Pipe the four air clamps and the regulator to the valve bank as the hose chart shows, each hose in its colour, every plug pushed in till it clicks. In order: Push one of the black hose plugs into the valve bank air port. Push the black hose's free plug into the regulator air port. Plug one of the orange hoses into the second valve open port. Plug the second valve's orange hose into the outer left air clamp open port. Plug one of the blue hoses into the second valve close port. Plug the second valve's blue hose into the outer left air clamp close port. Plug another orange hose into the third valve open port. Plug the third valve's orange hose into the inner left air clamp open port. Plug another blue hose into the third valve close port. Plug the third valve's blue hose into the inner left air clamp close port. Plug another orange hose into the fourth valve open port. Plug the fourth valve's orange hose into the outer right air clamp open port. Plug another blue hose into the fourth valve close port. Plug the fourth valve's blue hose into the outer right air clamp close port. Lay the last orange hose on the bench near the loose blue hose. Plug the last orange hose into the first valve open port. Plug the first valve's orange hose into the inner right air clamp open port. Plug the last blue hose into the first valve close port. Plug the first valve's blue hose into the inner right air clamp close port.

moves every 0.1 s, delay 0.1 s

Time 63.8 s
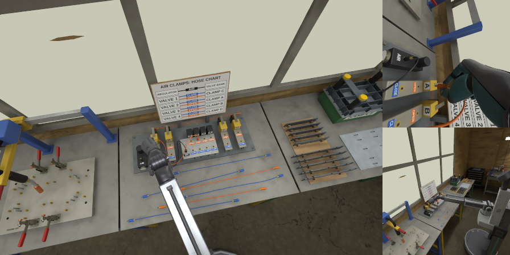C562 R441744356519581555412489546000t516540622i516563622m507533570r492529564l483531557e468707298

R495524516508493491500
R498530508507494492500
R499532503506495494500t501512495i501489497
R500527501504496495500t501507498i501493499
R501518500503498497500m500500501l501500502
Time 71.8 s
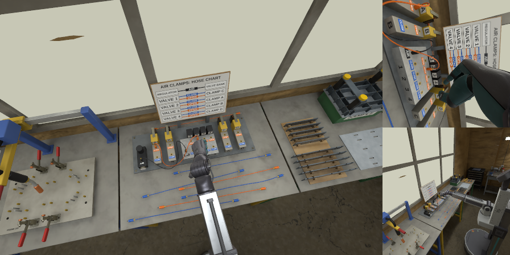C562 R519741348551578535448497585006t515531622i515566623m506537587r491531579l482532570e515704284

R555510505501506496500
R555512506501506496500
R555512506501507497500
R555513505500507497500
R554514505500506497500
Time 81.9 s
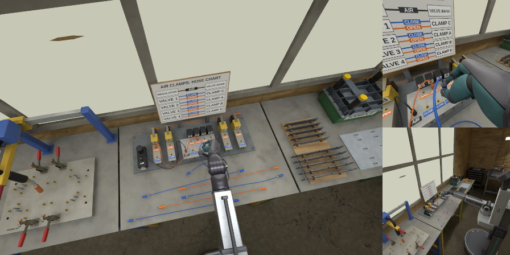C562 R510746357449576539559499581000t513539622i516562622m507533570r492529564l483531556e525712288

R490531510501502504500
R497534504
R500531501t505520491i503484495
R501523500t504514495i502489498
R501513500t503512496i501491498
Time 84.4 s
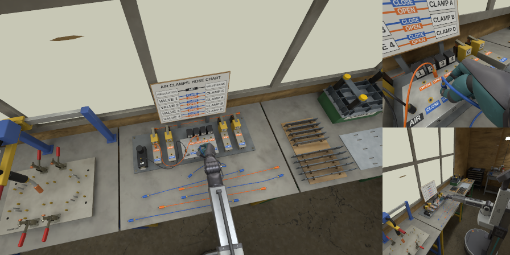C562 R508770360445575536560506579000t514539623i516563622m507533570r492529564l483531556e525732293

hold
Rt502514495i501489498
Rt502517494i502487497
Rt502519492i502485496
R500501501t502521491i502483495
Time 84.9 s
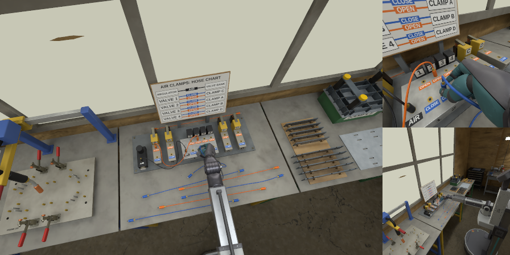C562 R509771360445575537561506579000t515539623i516562622m507533570r492529564l483531556e525732293

Rt503523489i503481494
Rt503525488i504478493
hold
Rt503524489
hold
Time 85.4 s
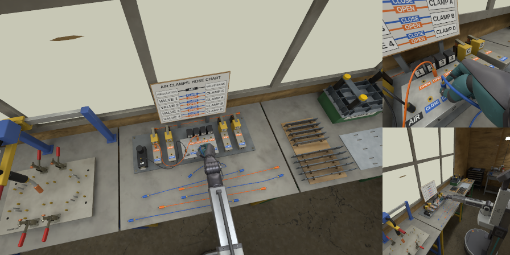C562 R508771360445575536561506579000t515540623i518563622m507533570r492529564l483531556e525732293

hold
R500502501501500499500
R500504501502500498500
R499505501
R499507501501500498500
R500508502
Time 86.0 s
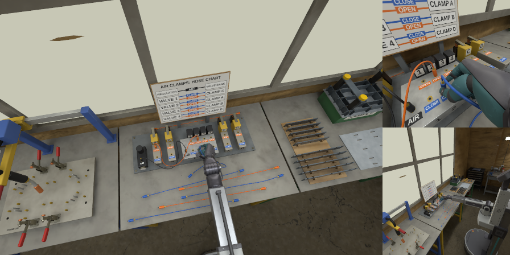C562 R508771360446575538561503579000t515540623i518562622m507533570r492529564l483531556e524734292

R500509502
R500509502
R499510502
hold
hold
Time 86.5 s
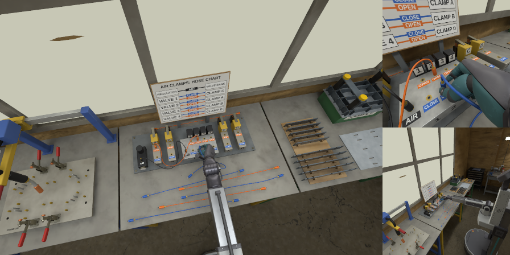C562 R508773360447575538561502579000t517540623i518562622m507533570r492529564l483531556e524735292

hold
R499504502t501521490i501480494m499500501r499500500l500500502
R499502502t500509495i500489497m499501507r500500504l501500506
R499501502t499495499i499500500m499502512r500501511l500500511
R499500501t499490499i499504500m500502513r500501507l499501509
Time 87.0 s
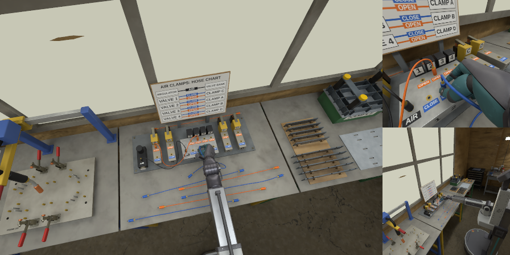C562 R508773360447576538561502579000t516538622i517562622m507533575r492529568l483531559e524735292

Rt499490500i498505501m500503510r500501504l499501505
R500499500i498504500r499501503l500501502
Rt500498500i499501500l500501502
Rr500501503l500501502
Rt500501500r500501502l500501502
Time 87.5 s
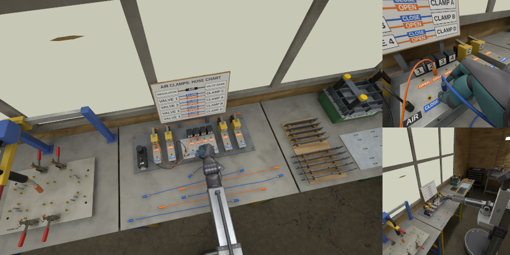C562 R508772360447576538561502579008t515528622i515567623m507537587r491531576l482532567e524734292

Rl500500503
Rt500502500i500499500
R503496499t500504499i500495499m500499499l501500501
R506491497500499500500t500501500i500499500m499500500l501500501
R513485494500498499500
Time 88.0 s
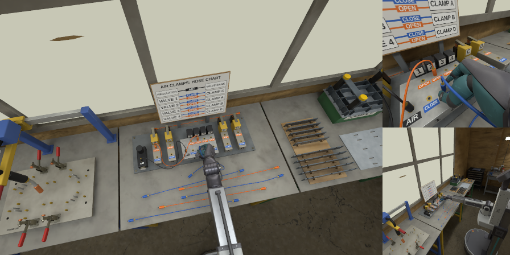C562 R509771359447576538560502580004t515531621i516563622m506536586r491532578l482532570e525733292

R519480491499496497500l500500501
R526475490499493494500
R530474490498490491500m501500500
R533473491498488489500
R530472491498487490500
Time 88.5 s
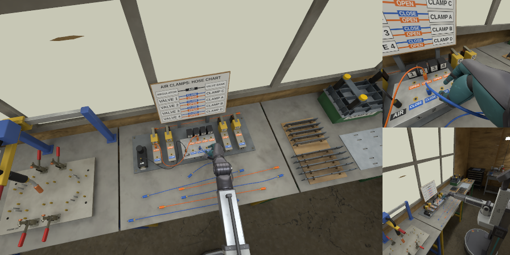C562 R523758353452583528548498588006t515530622i515565623m506536587r491532578l482532570e537720288

R522470492499485493500
R514467494499484497500
R504468495498483501500
R496472494498482503500
R488481489498481504500
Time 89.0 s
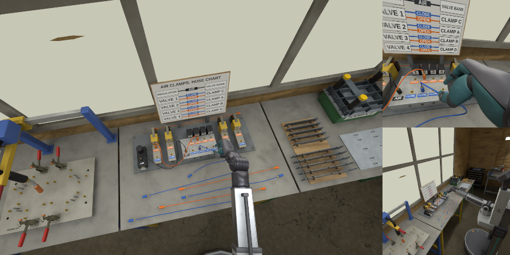C562 R528742348450586512520498598006t515530622i515565623m507536587r491532578l482532570e550705290

R481490484498482504500
R477500480498482504500
R476507479498482505500
R476514480498481505500
R478519482498482504500
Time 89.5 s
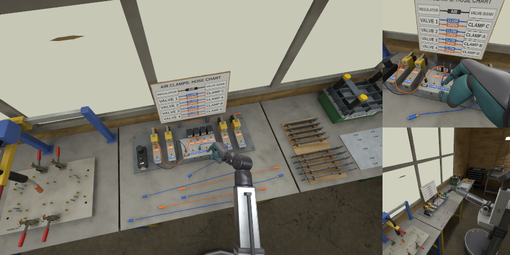C562 R516742338444582492487501599006t515530622i515565623m507536587r491532578l482532570e550706290

R480524483498482504500
R481529484498482505500
R482531486498482504500
R484533488497481504500
R486536490497482504500
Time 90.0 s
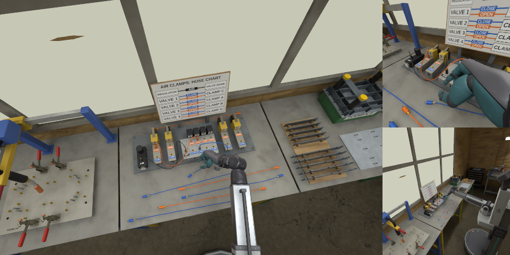C562 R506756329445578470454501589006t515530622i515565623m507536587r491532578l482532570e548720295

R489539492498482504500
R491540494498483504500
R494538496498485503500
R496529498498489502500
R498518499499493501500
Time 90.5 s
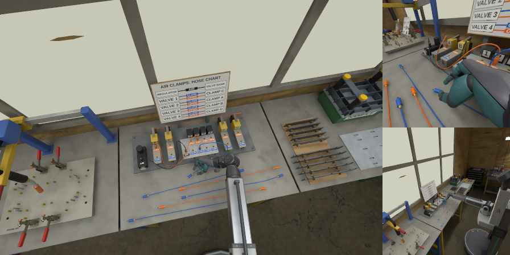C562 R502775325451573453431500572006t515530622i515565623m507536587r491532578l482532570e547739305

R499508500500496500500
hold
hold
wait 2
R496504499500503500500
R490509497499506500500
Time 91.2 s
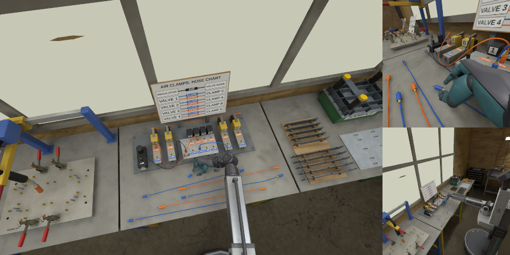C562 R501777325452573452429500570006t515530622i515565623m507536587r491532578l482532570e546741306

R485513496499508500500
R483515496500509499500
R488515497500507499500
R494515498500504500500
R499512500
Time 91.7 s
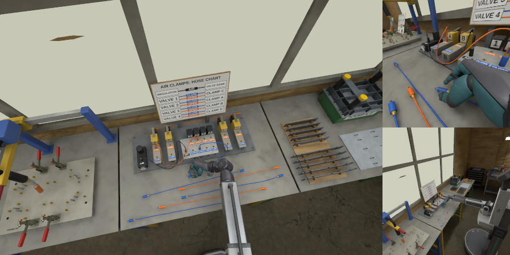C562 R494785323447573457438501579006t515530622i515565623m507536587r491532578l482532570e540747300

R500509500
R501507501
R501506500
R500505500
Rt497499500
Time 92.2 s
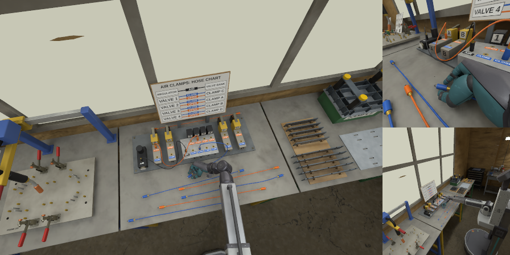C562 R494788323446573458439501579005t517531622i516565623m507536587r491532578l482532570e541750300

hold
Rt496498501
Rt496500501i499498500
Rt497503500i500495499
Rt497504500
Rt497504500
Rt497504500i500501500
Rt497504500
Rt497505500
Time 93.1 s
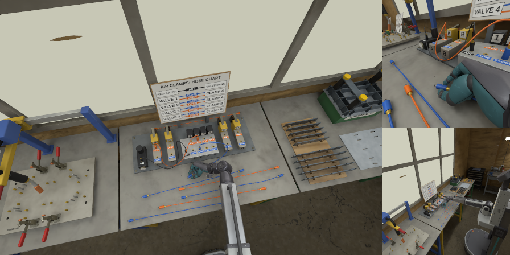C562 R494788323446573458439501579000t518534622i516562622m507536587r491532578l482532570e541750300

Rt496505500i499503501
Rt496503500i499506501
Rt497506497i500501500m500499499r500499499l501500500
Rt498511495i501493498m500498496r500499496l501499497
Rt498516493i501488497m500498496l502499496
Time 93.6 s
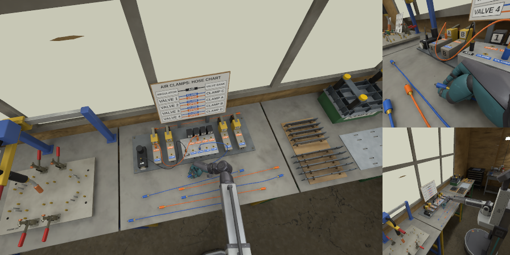C562 R494788323446573458439501579000t518538622i516563622m507536586r491531578l482532570e541750300

Rt499514494i501489497m500498496r500499496l502499496
Rm500498496r500499496l502500496
Rm500498496r500499496l501499496
Rm500499496r500499496l501499496
Ri501489497m500499496r500499496l501499496
Rm500499496r500499496
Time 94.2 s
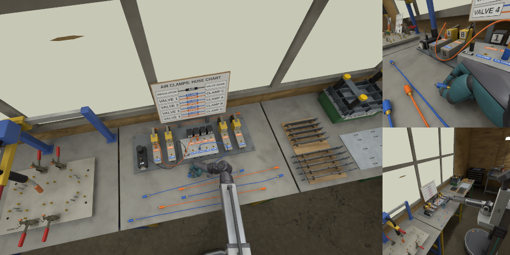C562 R494788323446573458439500579000t518539621i516562622m507532577r492529570l484530560e541750299

R499503500t500512495m500499496r500499496l500500498
R499502500m500499496r500499496
R500501500
R500500500i501490498m500500497r500500496l500501499
R500496500
R500491500
R499484500501499499500t500506498i501493498m500501498r500501497l501501500
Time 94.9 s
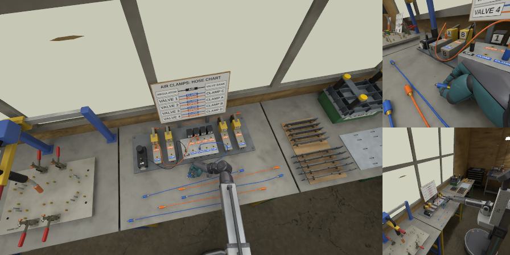C562 R494787323446573458439501579000t517540621i516563622m507532572r492528565l483531557e541748299

R498477500503499497500t500502499i500497499m500501499r500501498
R496469499507498493500m500501501l501500502
R494465498512498490500m500500502r500501500
R492464498514497489500t501504499i501496500m500500502l500500503
R490465498514497488500i500497500
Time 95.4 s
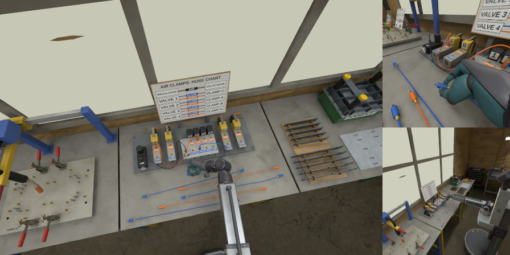C562 R492772323457584467437498577000t517538621i516564622m507533572r492529565l483531557e534729294

R487466500514497488500i501495499
R484467500514497488500i500496499r499500499
R483468501513497488500t500506499i501494499m500500501
R483469501513497488500l501500502
R480472501514497488500
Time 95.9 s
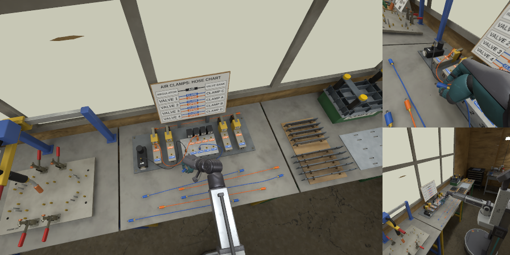C562 R485755324480597487432495573000t518539622i516563622m507533573r492530566l483531559e519709287

R478475501514497488500t500507498i501493499
R475480503514497488500
R474485504514497488500
R471490504514496488500t501508497r500500499
R468494505514496488500l501500501
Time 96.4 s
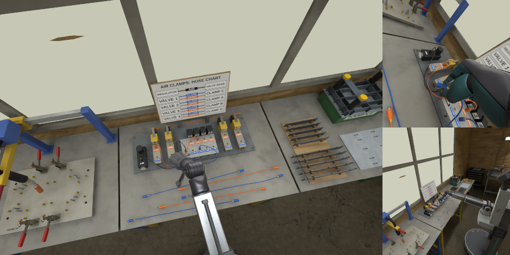C562 R473744326503599512426494568000t518539623i516563622m507533574r492530566l483531559e500699280

R466498506514497488500
R466500506514497488500t500508497
R467501508515497489500t500509496i501492498m500500499r500500498l501500500
R468502512515497489500t500511496i501490498m500500498r500500497l501500499
R471503517514497488500t500512496i501488497m500500497
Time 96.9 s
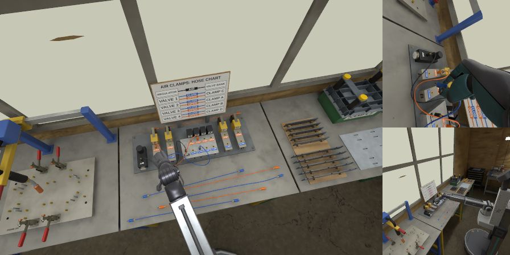C562 R455743332524590537421496562000t518539622i516563622m507533573r492529566l483531559e477701276

R473504522514497488500t501513495i502486497l501500499
R477507524514497488500t501514494i502485496
R481511523514497489500
R487520519510498492500m500500499
R492527513505499496500r499500498
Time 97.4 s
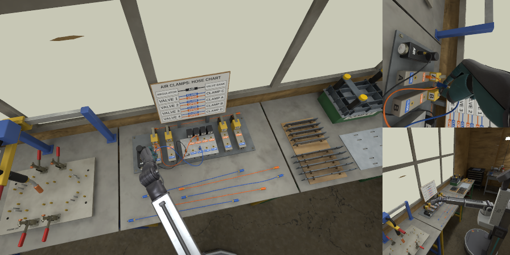C562 R443746344540571558418500557000t519540622i516562622m507533571r492529564l483531557e460711280

R497533507
R500532503t500512495i502488497
R501525501t500507498i501493499
R502517500t499506498i501494499m500500501r500500499l501500501
R501508500m500500502r500501500l501500502
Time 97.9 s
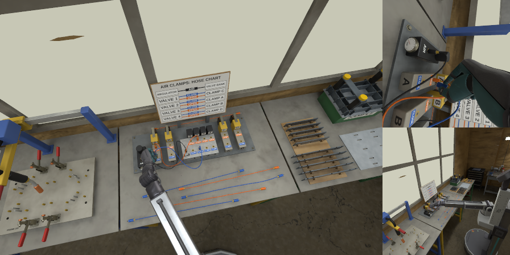C562 R442761347541569560417500556000t519540622i516563622m507533570r492529564l483531557e459724282

Rm500500503r500500501l501500503
R501500501
hold
hold
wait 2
R500505500501500495500
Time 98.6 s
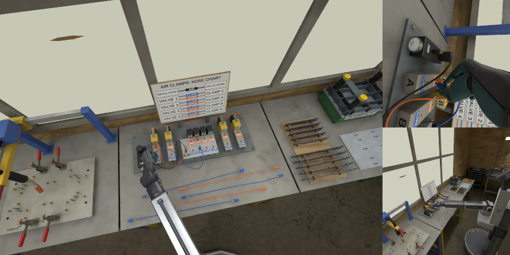C562 R442762347541569560417500556000t518539623i516563622m507533573r492529566l483530559e459725282

R499510500502500491500
R499512501502500490500
R499512501501500491500
R500510500500500494500t498509497m500500501
R500508500
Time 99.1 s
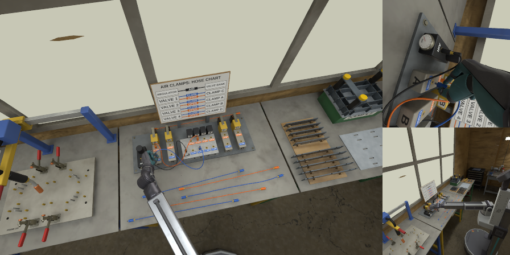C562 R441768347551561561418512556000t518539623i516563622m507533573r492529566l483530559e454730282

R501506500
R501504501
R501503501
Rt500511496i501492498
Rt501512496i501490498m500500498r499500498l501501500
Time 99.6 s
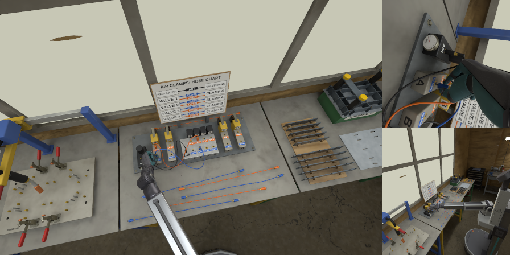C562 R441769347551560561418512556000t515540622i516563622m507533574r492529566l483530559e453732282

Rt502513495i502488497r499500497l501501499
Rt502514494i502486497m500500497
Rt502515493i502485496
Rt502516493i502484496m500499498l501500500
hold
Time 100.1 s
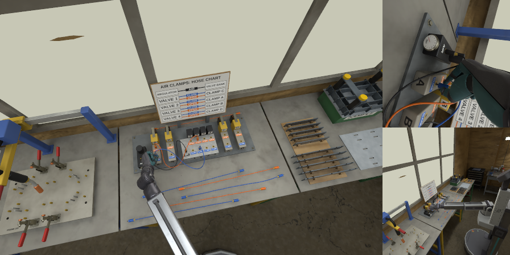C562 R441769347551560561418512556000t514542622i515564622m507533571r492529564l483531557e453732282

hold
R501499501
R501497501
R501493501t502513495i502486497
R501490500t501509497i501491498
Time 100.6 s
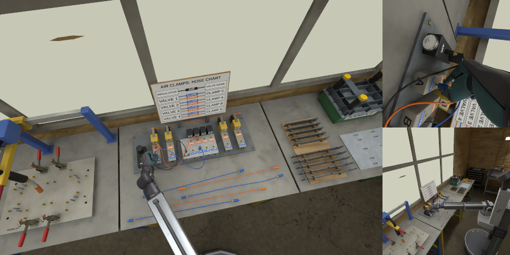C562 R441768347551560561418512556000t514541622i516563622m507533571r492529564l483531557e454730282

R501491500t501508497i501493498m500500501r500500499l501500501
R501494500i501493499l501500502
R501497501m500500502r500500501
Rl501500503
hold
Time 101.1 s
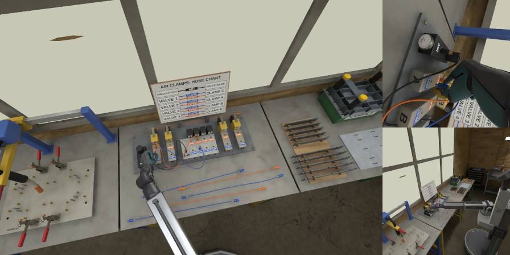C562 R441765347551561561418512556000t515541622i516563622m507533572r492529566l483531559e454728282

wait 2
R501502499502500503500
R502504499503500506500
R502505499503500506500
R501506499502500504500
R501507500
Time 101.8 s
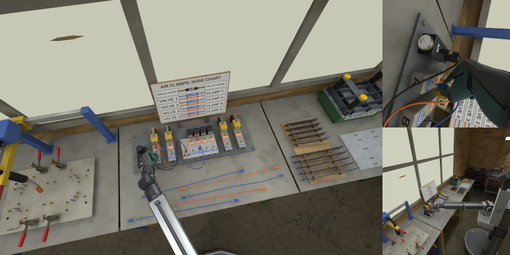C562 R441767346547561563418504557000t515541622i516563622m507533572r492529566l483531559e456732280

R501506501
R501505501
R500503500
R501502500500500501500
Rt501510496i501491498
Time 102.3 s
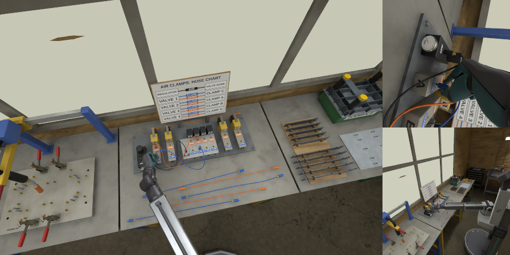C562 R441770346546561564418503557000t514541622i516563622m507533572r492529566l483531559e456734280

Rt502512496i502489498m500500499r500500497l501500500
Rt502513495i502488497l501500499
Rt502514494i502486496m500500498
Rt502515493i502484496l501500499
Rt503516493
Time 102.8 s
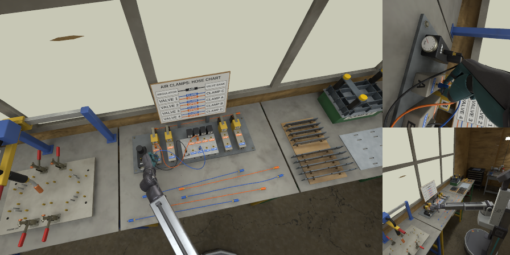C562 R441770346546562564418502557000t514542622i516563622m507533571r492529565l483530558e456734279

hold
hold
R501502500501500499500t503519491i503480494
R501503500t505528485i506470489m500499500l501501501
R502506500t505531482i506467487
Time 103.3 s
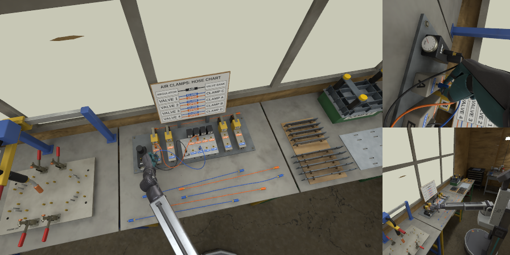C562 R441770346546561565418502557000t514542622i516563622m507533571r492529564l483530557e456734279

R503508500m500500499
R503509500t504525486i505475489
R504509501t504519491i504481493m500499500r499500499
R504507502t503513495i502487496m500499502r499500500l501500502
Rt502508498i501493498m500500504r499500502l501500504
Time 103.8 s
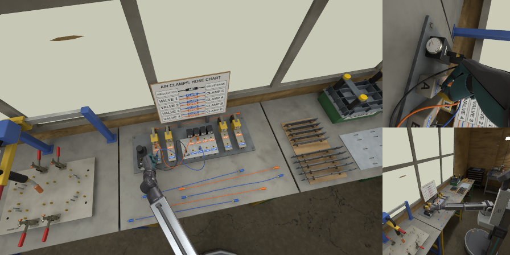C562 R441773345546560565417502556000t514548620i516557621m506534571r492529564l483531557e456737278

R503503503t501506499i501495499m500500506r499501504l501500506
Rt501507498m500500507r500501504l500500506
Rm500500507r500501504l500501505
Rt501508497i501494498m500500507
hold
